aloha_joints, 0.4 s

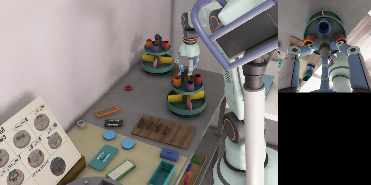R joints 54 7 105 10 62 127, 252 -339 223, 1 0 -100, -100 10 -1, 33, tips 0 -25 147, 22 11 146, -20 13 146. Torso joints 222. Base. Camera -8 947 1025, 30 -76 -58, -94 -35 -3
[0.950, 0.115, 1.835, 0.167, 1.090, 2.218, 0.23, 0.000, -0.025, 0.147, 0.022, 0.011, 0.146, -0.020, 0.013, 0.146, 0.222, 0.000, 0.000, 0.000]

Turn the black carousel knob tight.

[0.909, 0.083, 1.732, 0.153, 1.216, 2.246, 0.42, 0.000, -0.038, 0.147, 0.033, 0.019, 0.147, -0.033, 0.019, 0.147, 0.222, 0.000, 0.000, 0.000]
